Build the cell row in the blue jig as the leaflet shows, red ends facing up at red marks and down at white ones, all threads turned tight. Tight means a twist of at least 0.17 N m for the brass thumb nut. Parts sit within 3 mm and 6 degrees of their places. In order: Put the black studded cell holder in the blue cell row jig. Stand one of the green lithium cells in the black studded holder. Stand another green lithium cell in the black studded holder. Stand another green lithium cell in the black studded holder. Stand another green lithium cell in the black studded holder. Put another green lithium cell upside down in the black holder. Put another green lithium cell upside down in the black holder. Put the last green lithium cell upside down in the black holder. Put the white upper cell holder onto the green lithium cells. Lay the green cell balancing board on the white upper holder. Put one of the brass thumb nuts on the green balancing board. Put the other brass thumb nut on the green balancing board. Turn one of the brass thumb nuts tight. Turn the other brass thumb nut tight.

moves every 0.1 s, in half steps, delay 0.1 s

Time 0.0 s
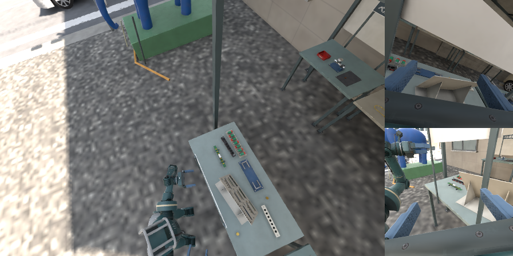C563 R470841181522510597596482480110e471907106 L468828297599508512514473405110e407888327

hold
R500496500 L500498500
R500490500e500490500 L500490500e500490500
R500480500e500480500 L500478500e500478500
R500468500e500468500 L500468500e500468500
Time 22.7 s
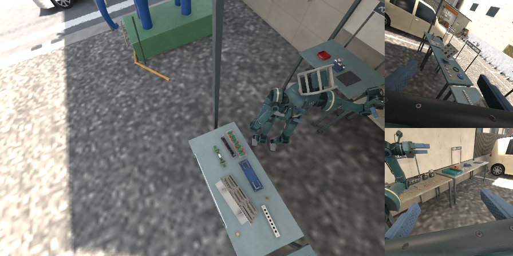C563 R683787397589510455457482411110e610853414 L796773371488507401404473510110e840834419

B540522446
B545524439
B549526433
B553528428
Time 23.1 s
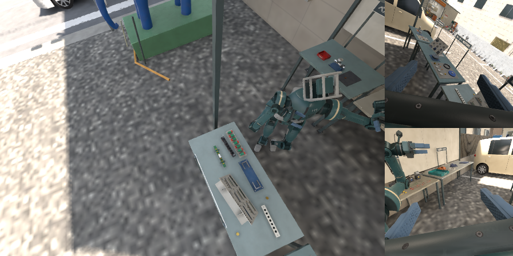C563 R678787385582510443445482418110e608853413 L786773345474507404407473523110e837834390

B556529424
B559531420
B560531419
B562531418
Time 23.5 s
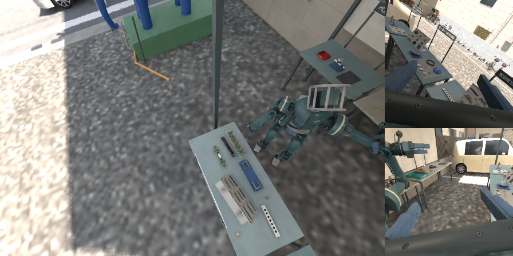C563 R664787367564510424426482435110e603853412 L758774300450508413416473546110e816834324

B562531418
B561531418
B560531419
B557530422
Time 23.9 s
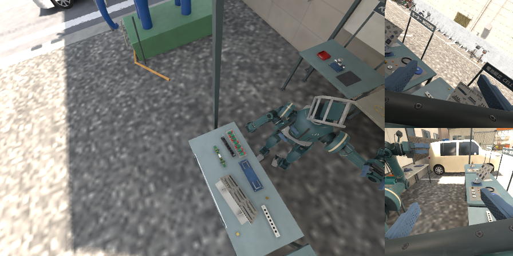C563 R649787355547510412414482452110e599853412 L727774270433508426427473563110e793834287

B554528426
B551527431
B545524439
B540522445
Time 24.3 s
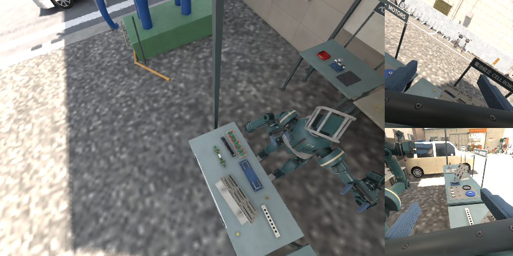C563 R631787346526510404406482472110e596853413 L688774246418508443443473577110e757834248

B535519452
B530517459
B523513468
B516510477
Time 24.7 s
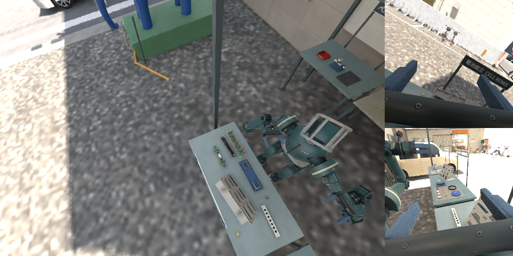C563 R617787343511510401402482488110e593853414 L658774234410508456456473586110e724834224

B509506487
hold
hold
hold
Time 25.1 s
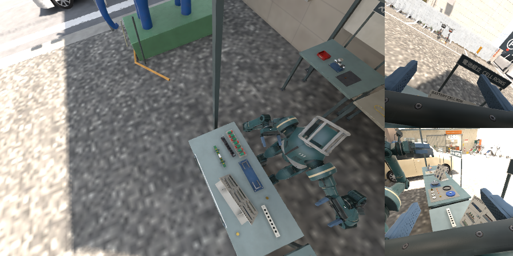C563 R615787342507510401402482491110e592853414 L651774233409508459459473587110e719834222

hold
hold
hold
hold
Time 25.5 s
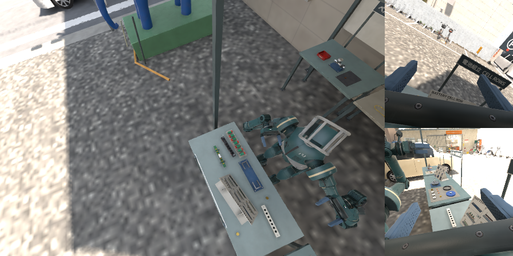C563 R615787342507510401402482491110e592853414 L652773233409508459459473587110e719834222

R489524509504498500460
R474550522509498501460
R461572532513496501460
R455588537516494502462
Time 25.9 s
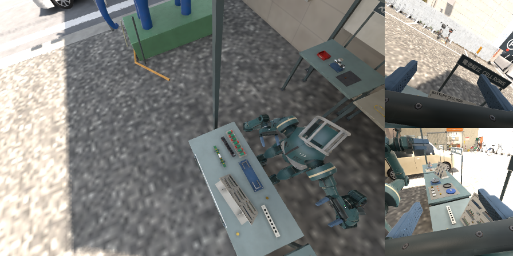C563 R612792344508513401402482489098e595857417 L652774233409508459459473587110e719834222

R454596539516494502500e550564535
R454596539518496501500e550558531
R454596539518496501500
R452594540518494501500
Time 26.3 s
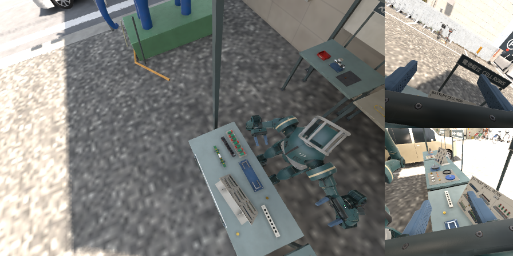C563 R602812353512525404403483484062e605871425 L652773233409508459459473587110e719834222

R452596540518494501500
R451596538518494501500e541518546
R451596538518496501500e539508555
R452596540518496501500e534502549
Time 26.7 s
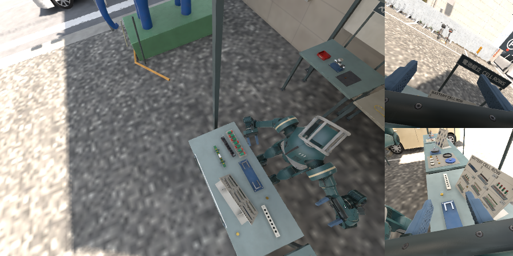C563 R592832361515537408404485478060e615877433 L652774233409508459459473587110e719834222

R454596539518494501500e529492553
R454596539518494501500e523488544
R452596540516496502500e518490532
R451596538516496502500e512482534
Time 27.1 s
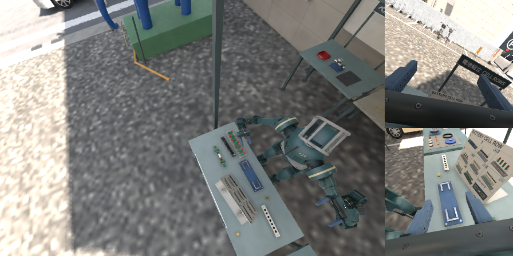C563 R581853369519548414405487472060e621876443 L652773233409508459459473587110e719834222

R453598537519496503500e504482529
R454598539519496503500
R454598539518494501500
R453598537518494501500
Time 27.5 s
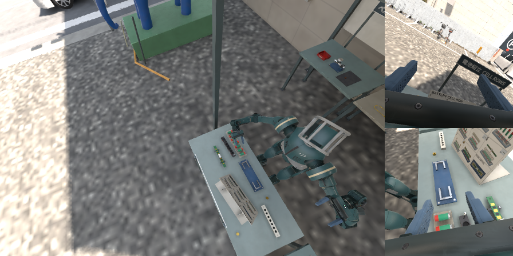C563 R571873377521558422406490468060e623874448 L652774233409508459459473587110e719834222

R455600537519496503500
R457600536519496503500
R458600533518496501500
R459600531516496502500
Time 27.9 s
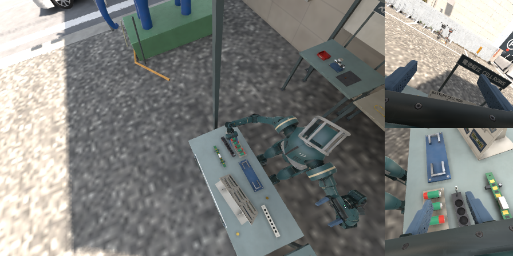C563 R560897386524569432408494462060e618872445 L652773233409508459459473587110e719834222

R463602526516496502500
R469596520516496502500
R480578509514496503500e483506464
R491552499510498502500
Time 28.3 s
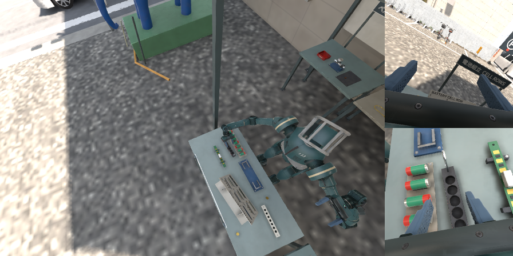C563 R553916391525576440409498459060e614872439 L652773233409508459459473587110e719834222

R499526498
R500508500503500501500
hold
hold
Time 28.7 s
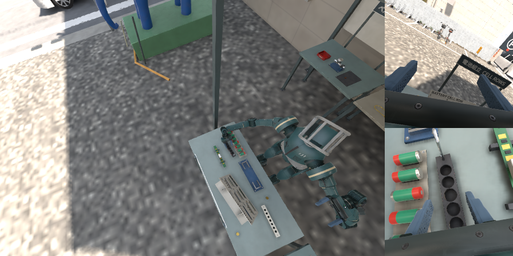C563 R552923391525579444409499458060e613873436 L652773233409508459459473587110e719834222

R503512492
R505524485
R505528481
R506526482
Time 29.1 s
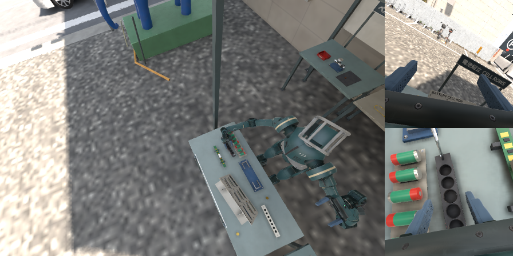C563 R553926389525579444409499458060e613874435 L652773233409508459459473587110e719834222

R505520487502500499500
R503514492
R500508496
hold
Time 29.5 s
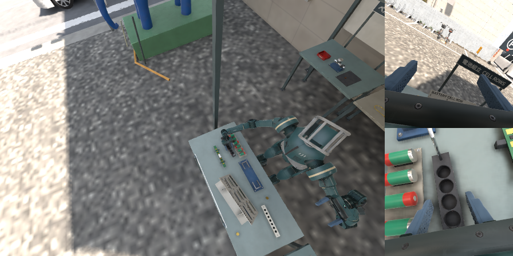C563 R554930386525579444409499458060e613875433 L652773233409508459459473587110e719834222

R500502500
R500500500500500500467
R500500500
hold
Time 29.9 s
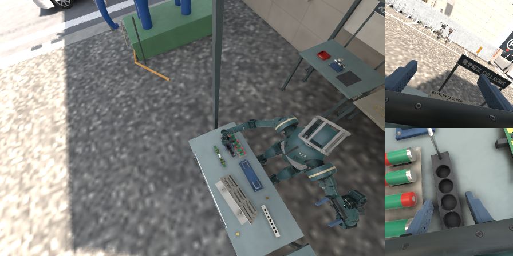C563 R554931386525579444409499458058e613875433 L652773233409508459459473587110e719834222

hold
hold
hold
hold
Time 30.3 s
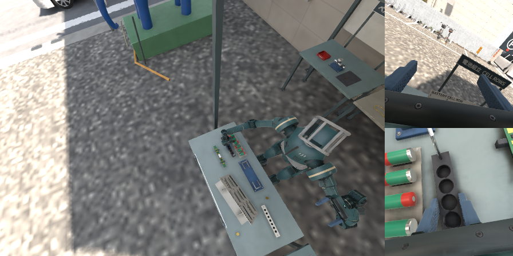C563 R554931386526579444409499457036e613875433 L652773233409508459459473587110e719834222

hold
R500474500
R504448494
R521438467
R539444438500502500500
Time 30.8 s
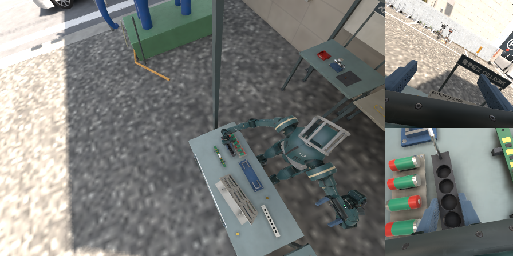C563 R554924385525579444409499458036e613875435 L652773233409508459459473587110e719834222

R552456417e524524496
R556470411
R558482406497502499500
R556486407
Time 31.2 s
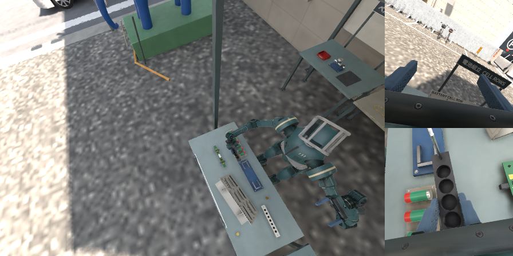C563 R565915368524579444409499459036e618879435 L652773233409508459459473587110e719834222

R558490406500502500500
R556492407500502500500e513528460
R558496406499502498500
R559498408499502498500
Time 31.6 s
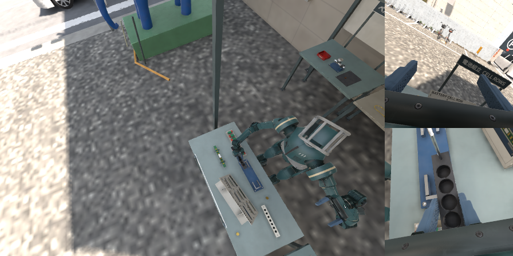C563 R577913347523579443408499461036e621884429 L652774233409508459459473587110e719834222

R559502408500502500500
R557504409500502500500e514522446
R556508407500502500500e516522441
R555514409500502500500e516518441
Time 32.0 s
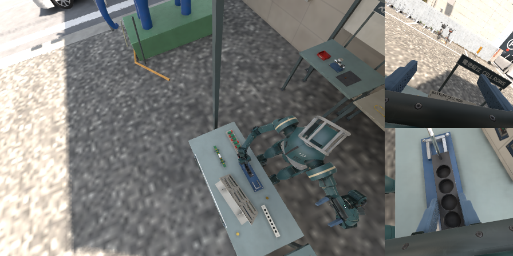C563 R590914327523579443407499462036e623889418 L652773233409508459459473587110e719834222

R553522415e518516445
R548530423500502500500e522514449
R534536447
R519534472500502500500
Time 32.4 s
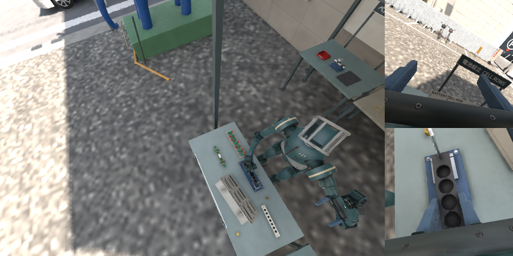C563 R601920309522579443407500463036e628893404 L652773233409508459459473587110e719834222

R507522491
hold
hold
hold
R501506502
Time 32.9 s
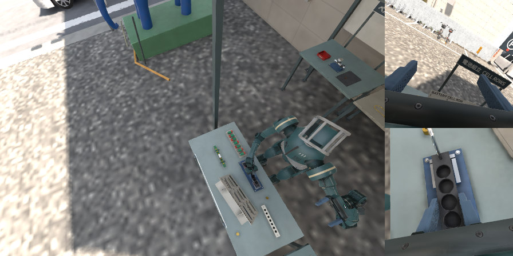C563 R602923308522579442407499464036e629893403 L652773233409508459459473587110e719834222

R501512502
R501516502
R498516501
R500516500
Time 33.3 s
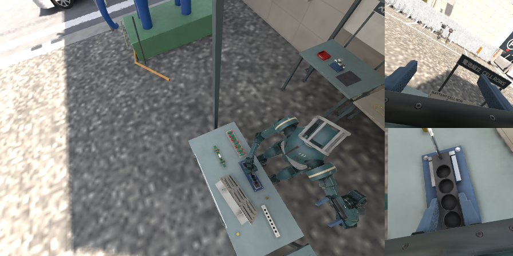C563 R602926308522579442407500464036e629893404 L652773233409508459459473587110e719834222

R500514500
R500510500
hold
hold
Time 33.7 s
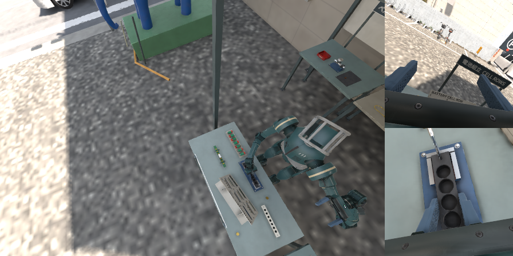C563 R602928308522579442407499464036e630894404 L652773233409508459459473587110e719834222

R501502502500502500510
hold
R500500500
hold
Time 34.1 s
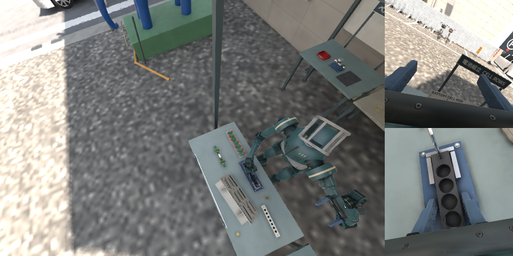C563 R602928308521578442406499465046e630894404 L652773233409508459459473587110e719834222

R499488503
R497468508
R494444511
R495426513e482492503
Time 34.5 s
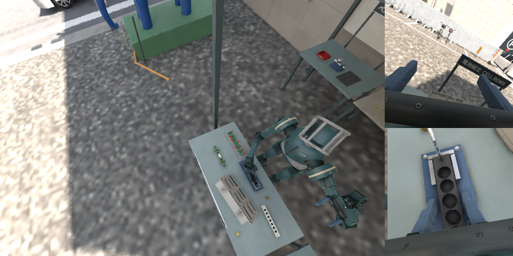C563 R601922309521578442406499465046e628893405 L652773233409508459459473587110e719834222

R493416514e478490500
R494416511e476486495
R497428508e478486494
R498448505
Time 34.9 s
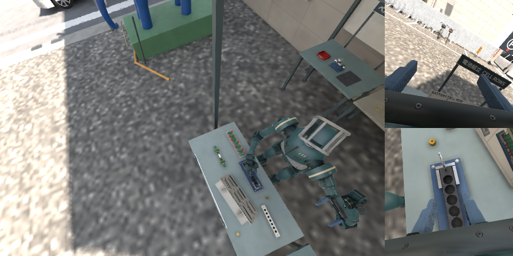C563 R600907312521579442406499465046e625891405 L652773233409508459459473587110e719834222

R498470505
R499486503
hold
hold
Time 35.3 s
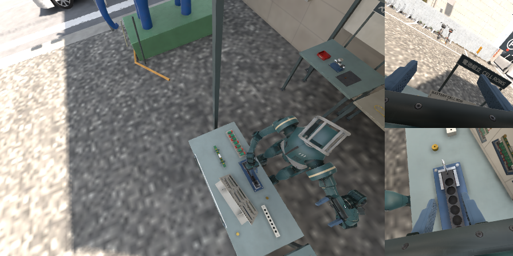C563 R600901313521579442406499465046e622890405 L652773233409508459459473587110e719834222

hold
B496500501
B484500502
B468501504
B454501506
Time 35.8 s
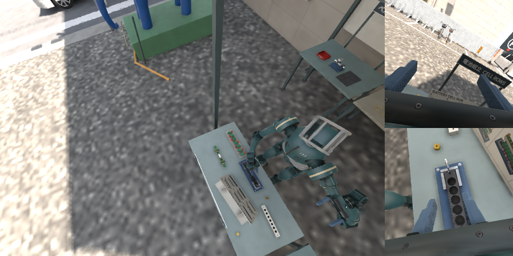C563 R604901314522579442407500464046e624890406 L655774234409508459458473587110e722834223

B447501507
B447501507
B455501506
B468500505
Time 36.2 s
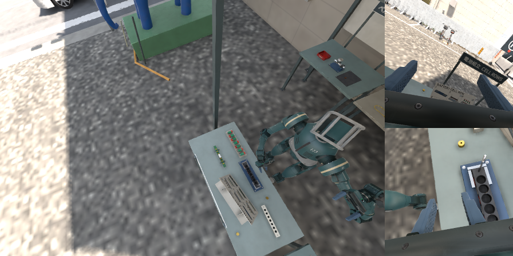C563 R626901319523578442407499462046e643890411 L680773241410507457457473586110e744834230

B484500502
hold
hold
hold
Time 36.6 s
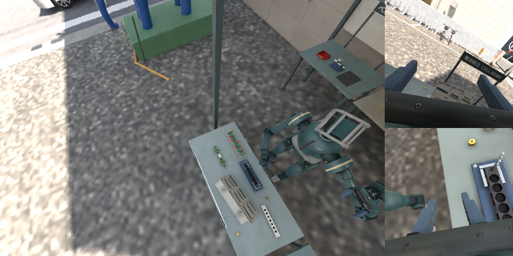C563 R632901321523578442407499462046e652890414 L686773242410508457456473586110e754834233

hold
hold
hold
hold
hold
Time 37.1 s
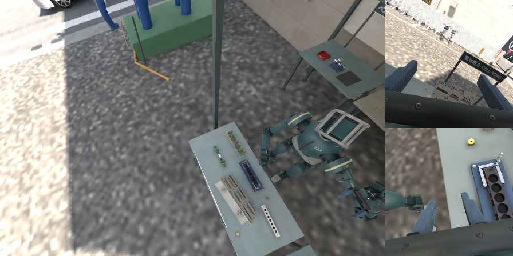C563 R632901321523579443408499462046e651890413 L685774242410508457456473586110e753834233

hold
hold
R502494495496498500500
R508488488492496501500e493496505
R512480482486494502500e487492510
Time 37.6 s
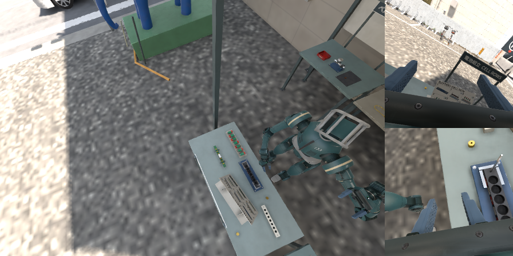C563 R633900319524577441408498461046e651889414 L686773242410508457456473586110e753834233

R516472476481490502500e483490512
R521464472477488501500e482488514
R529456470472488501500e481484517
R534450468469488498500e476482521
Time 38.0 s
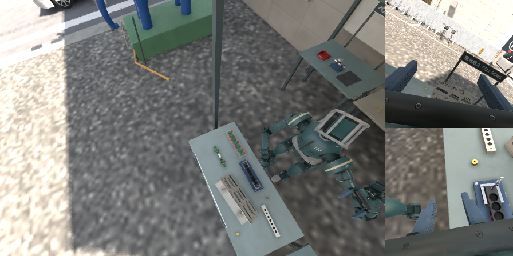C563 R636894315527569432411491455046e648888415 L686773242410508457456473586110e753834233

R539444470465488495500e474480522
R541438474464488491500e473476524
R543434478463490490500e472472527
R542432482462492488500e471470530
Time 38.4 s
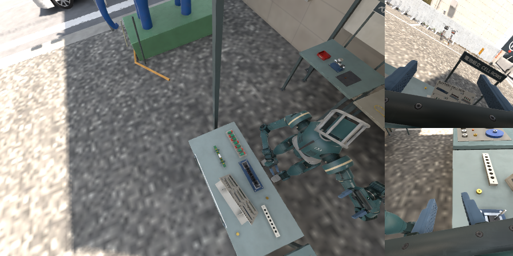C563 R645881308536549420415482451046e643883420 L686773242410508457456473586110e753834233

R537430489462496483500e472468531
R528430495465502478500e473464533
R517432499468508475500e474462535
R503438503472514471500e474460537
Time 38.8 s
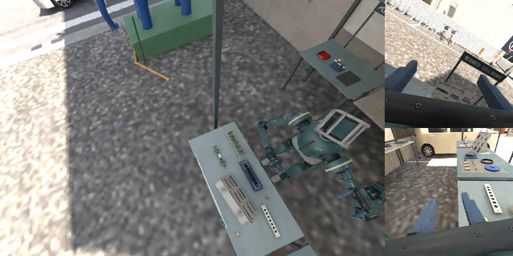C563 R653867306542521412413481454046e636876427 L686773242410508457456473586110e753834233

R485448506476520469500e477458538
R467460510481528467500e480456541
R449476513489536468500e485458541
R432492520496542469500e489458540
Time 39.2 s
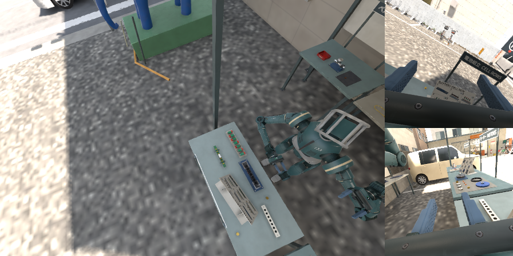C563 R647856309525497403403499475046e630864437 L686773242410508457456473586110e753834233

R416510527502550469500e491458541
R407528537507554471500
R404546550515556474500
R403558563522558475500
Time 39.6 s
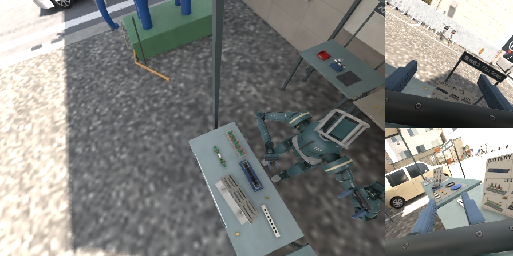C563 R628861317486500401403520513046e629855446 L686773242410508457456473586110e753834233

R407570579527558477500
R414580593533558480500
R426582601533554481500
R440578608537550484500
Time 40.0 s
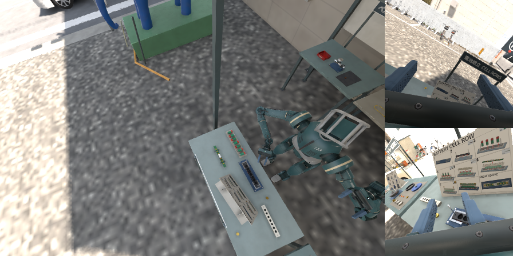C563 R610877335450525417421526556046e630847454 L686773242410508457456473586110e753834233

R452572612538548486500e507472527
R466564610536542487500e506470524
R477556605534538488500e508476523
R487548597532532489500e508482518
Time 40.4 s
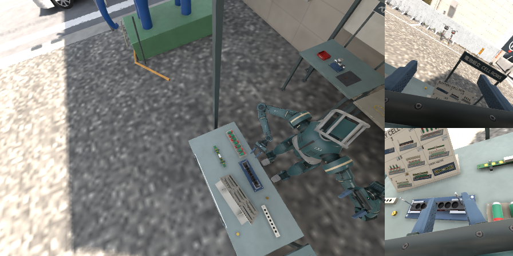C563 R602890356433547443443516580046e632843459 L686773242410508457456473586110e753834233

R496540587528526488500e508484514
R499530570522520491500e507488512
R501520554517516495500e506494508
R500514537514512496500e502498506
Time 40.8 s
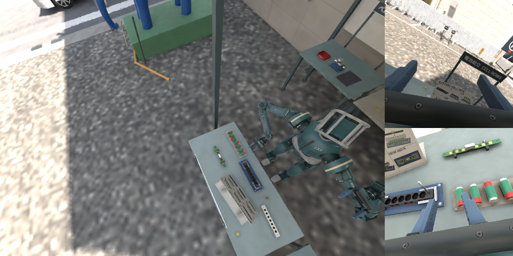C563 R601899375428562467461503592046e634839463 L686773242410508457456473586110e753834233

R500506520507506497500e501496502
R501502506
hold
hold
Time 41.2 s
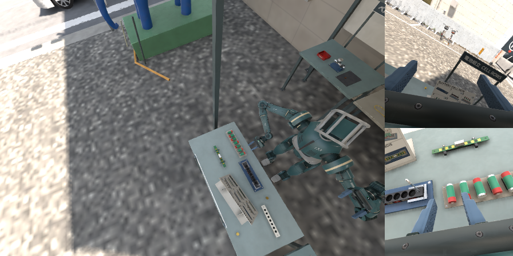C563 R601900377428564472463500593046e634839463 L686773242410508457456473586110e753834233

hold
R491524495500500500490
R483550492
R476572490
R474578489
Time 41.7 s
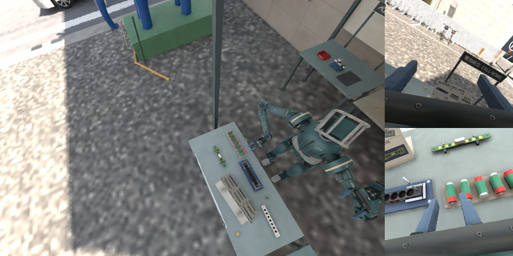C563 R599905376428564472463500593036e633841461 L686773242410508457456473586110e753834233

R476568490
R482546493
R490522498
hold
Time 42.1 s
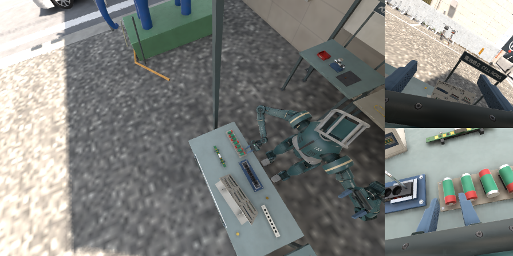C563 R594919374428564472463500593036e631848456 L685773242410508457456473586110e753834233

hold
R492514497
R486526493
R483532492498500501500
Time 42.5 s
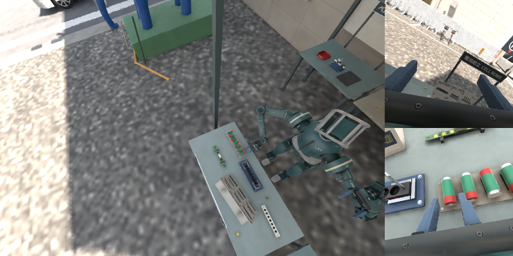C563 R593920374428563471463500593036e631848455 L686773242410508457456473586110e753834233

R486530493
R488524497
R492518497e494504485
R497510497
